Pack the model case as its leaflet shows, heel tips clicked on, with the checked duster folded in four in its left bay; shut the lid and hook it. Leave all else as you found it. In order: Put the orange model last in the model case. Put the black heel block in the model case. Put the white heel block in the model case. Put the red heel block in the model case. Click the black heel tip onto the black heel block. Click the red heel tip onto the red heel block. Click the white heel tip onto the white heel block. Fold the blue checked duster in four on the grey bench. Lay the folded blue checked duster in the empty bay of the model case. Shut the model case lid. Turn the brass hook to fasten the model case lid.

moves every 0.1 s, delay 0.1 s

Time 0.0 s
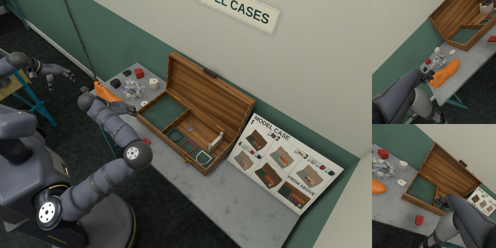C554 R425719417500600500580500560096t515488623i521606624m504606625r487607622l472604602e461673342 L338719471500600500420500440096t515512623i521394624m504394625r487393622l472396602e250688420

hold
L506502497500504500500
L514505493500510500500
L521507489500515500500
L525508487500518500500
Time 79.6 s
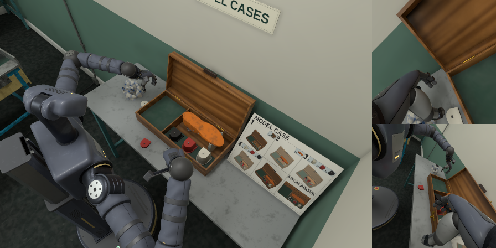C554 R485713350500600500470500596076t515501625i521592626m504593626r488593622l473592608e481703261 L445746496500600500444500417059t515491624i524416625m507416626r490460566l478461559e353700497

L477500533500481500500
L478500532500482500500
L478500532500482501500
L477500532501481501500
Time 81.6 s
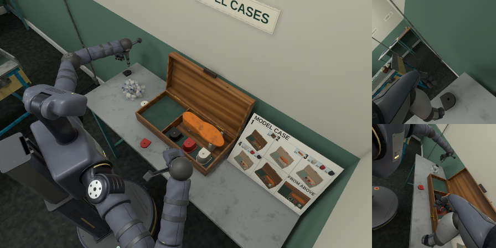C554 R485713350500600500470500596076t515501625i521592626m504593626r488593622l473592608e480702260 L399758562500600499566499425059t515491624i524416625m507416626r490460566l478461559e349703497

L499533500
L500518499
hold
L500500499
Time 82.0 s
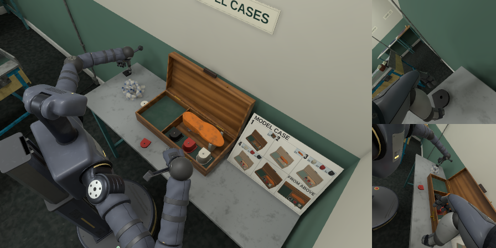C554 R485713350500600500470500596076t515501625i521592626m504593626r488593622l473592608e480702261 L399770562500600500566500425059t515491624i524416625m507416626r490460566l478461559e350708497

hold
L500501500
L500508500
L499516500
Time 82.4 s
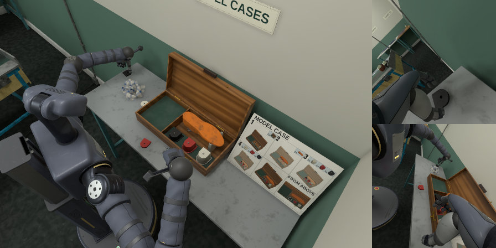C554 R485713350500600500470500596076t515501625i521592626m504593626r488593622l473592608e480702261 L399770562500600500566500425059t515491624i524416625m507416626r490460566l478461559e350708497

L499518500
L500515500
L501509500
hold
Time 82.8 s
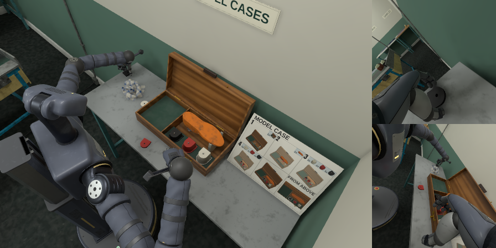C554 R485713350500600500470500596076t515501625i521592626m504593626r488593622l473592608e480702261 L399777562500600500566500425059t515491624i524416625m507417625r490460566l478461559e351711497

hold
hold
Lt500496500i500504500m500504500
Lt500495500i500505500m500505500
Li500505500
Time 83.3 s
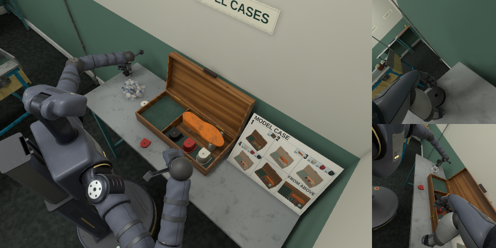C554 R485713350500600500470500596076t515501625i521592626m504593626r488593622l473592608e480702261 L399777562500600500566500425057t515489624i524418625m507417625r490460566l478461559e352711497

Lt500495500i500505500m500505500
Li500505500m500505500
Lt501496500i500505500m500505500
Lt501496500i500505500m500505500
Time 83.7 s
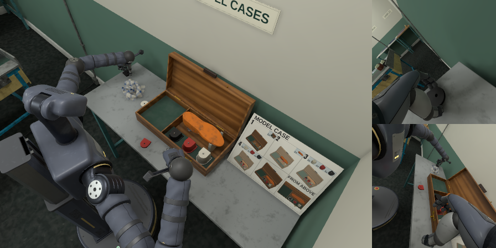C554 R485713350500600500470500596076t515501625i521592626m504593626r488593622l473592608e480702261 L399777562500600500566500425047t515486624i524424626m507423625r490460566l478461559e352711497

Lt501500500i500505500m499500500
Li500506500m500499500
Lt500496500i499502500m500502500
Lt500487499i499505499m500506499r500499498l501499498
Lt501479497i499509498m500510498r500500497
L500499499t501478496i499510498l501499497
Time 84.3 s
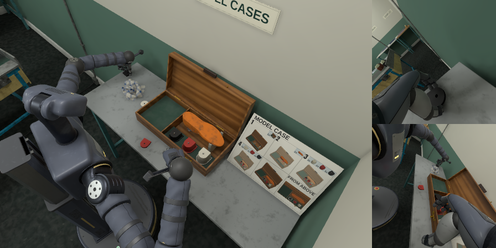C554 R485713350500600500470500596076t515501625i521592626m504593626r488593622l473592608e480702261 L399777562500600501566500425044t515485625i524427626m506425625r490460565l479461559e351711497

L499484500t502478495i499511497m500511497r500500497e498491501
L499466500i498512498r500500497l500500498e496485501
L500452499l500500498
L502449496500502500500t501480496m499511497r500500497l500500498
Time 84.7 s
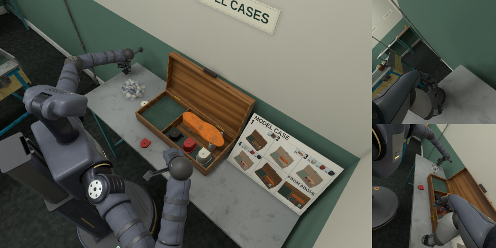C554 R485713350500600500470500596076t515501625i521592626m504593626r488593622l473592608e481703261 L399771562500600500566500425040t515482624i524428625m507427625r491460561l479460556e350708497

L506457489500508500500
L511468481500515500500i499511497r500499497l500499498
L513481476500518500500
L513492475500518500500
